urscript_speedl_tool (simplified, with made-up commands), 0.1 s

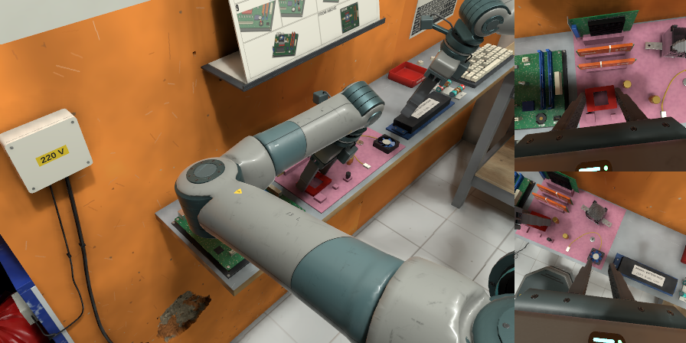R 364 552 853, -29 94 18, 53 0 85, 39. L 118 660 720, -25 93 25, 70 0 71, 71. Base. Camera 1533, -2 66 75, 100 2 0

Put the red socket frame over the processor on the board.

right: speedl(in_tool([0.000, 0.000, 0.000, 0.00, 0.00, 0.00]), a=5)
right: rq_move(176)
left: speedl(in_tool([0.005, 0.002, -0.013, 0.00, 0.00, 0.00]), a=5)
left: rq_move(131)
set_base([0.000, 0.000, 0.00])
